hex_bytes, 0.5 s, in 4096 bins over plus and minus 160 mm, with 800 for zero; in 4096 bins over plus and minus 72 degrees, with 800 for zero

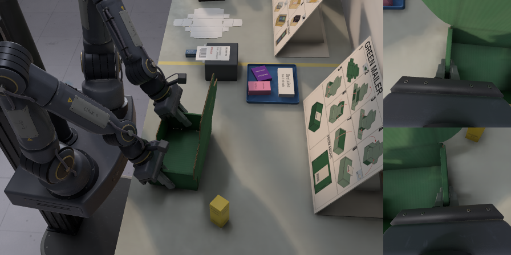R -124 1018 709, 50 86 -10, -20 0 -98, 9. L -76 995 918, 52 85 -10, -21 1 -98, 9. Base. Camera 1039, -5 74 67, 100 6 0

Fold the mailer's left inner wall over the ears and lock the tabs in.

7FE7FF7FC800800800EDD76C7FB8DE800800800EF4800800800
